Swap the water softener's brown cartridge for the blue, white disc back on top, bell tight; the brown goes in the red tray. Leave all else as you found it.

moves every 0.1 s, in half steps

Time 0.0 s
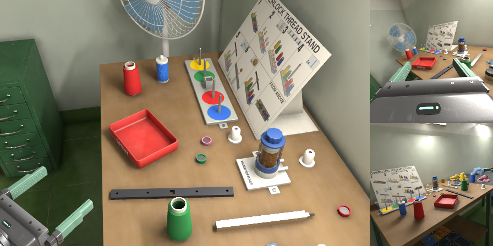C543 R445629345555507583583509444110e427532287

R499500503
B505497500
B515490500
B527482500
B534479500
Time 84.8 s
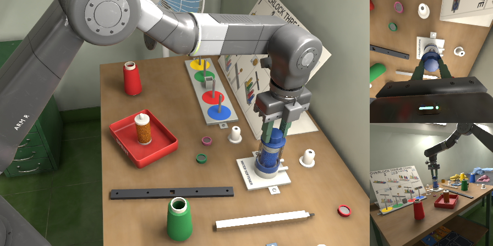C543 R551644392500600500596500529036e467552369

R498498501500606500500
R498498501500606500500
R498498501500596500500
R498498501500578500500
R498498501500560500500
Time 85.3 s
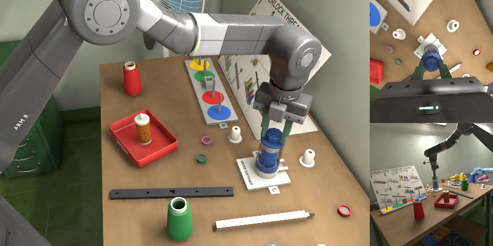C543 R551644392500600500585500447036e467551369

R500498500500544500500
R500498500500530500500
hold
hold
hold
R497498499499508498510
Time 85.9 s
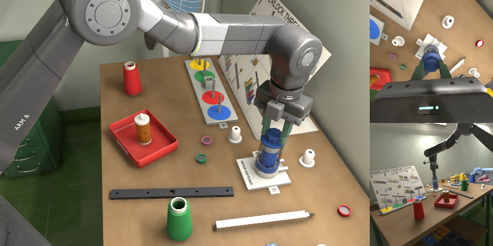C543 R551644392500600500576500436036e468552370

hold
hold
hold
R497498499500504500500
hold
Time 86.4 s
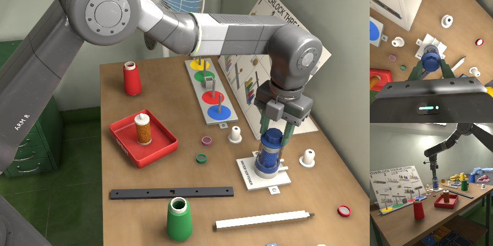C543 R551644392500600500575500434046e467552369

R498490501500502500540
R498476501500502500540
R493458499503500496540
R486446496508498493524
R478448494515498490500
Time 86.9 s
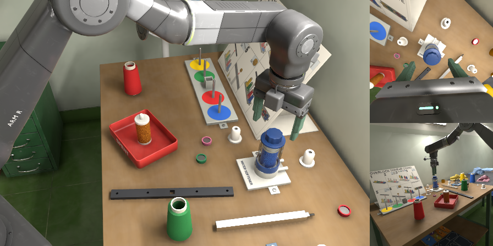C543 R550635392503600504575501434086e464547367

R470460491523496483500
R463468491527496478500
R458472491529496477500
R458476491529494477500
R458476491529494477500
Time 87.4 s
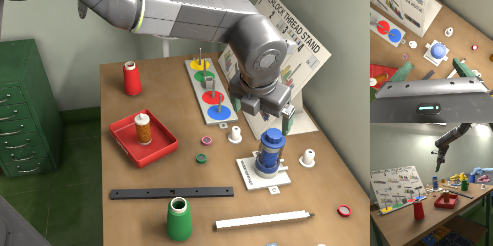C543 R541628390520594527578501437110e448529357

R457478489529496477500
R456478490529496477500
R455480489529494477500
R452482488530494476500
R456486488524496482500
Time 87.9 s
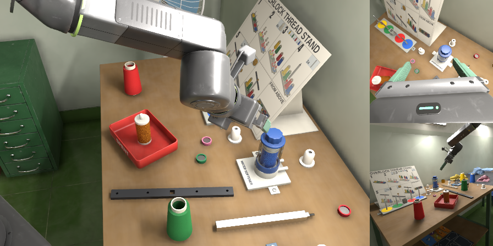C543 R528623386539574554581500441110e434519346

R462492489515498490500
R473496492506498494500
R486498496
hold
hold
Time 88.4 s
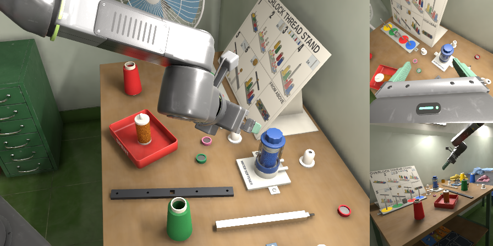C543 R524622385541570558581500442110e430517343

hold
hold
R497498502
hold
hold
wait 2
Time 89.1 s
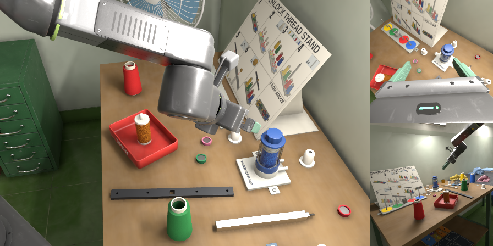C543 R524622385541570558582500442110e430517343

hold
hold
hold
hold
hold
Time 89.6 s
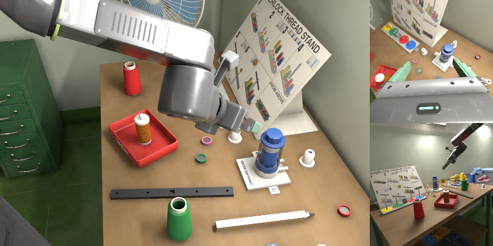C543 R524622385541570558582500442110e430517343

done
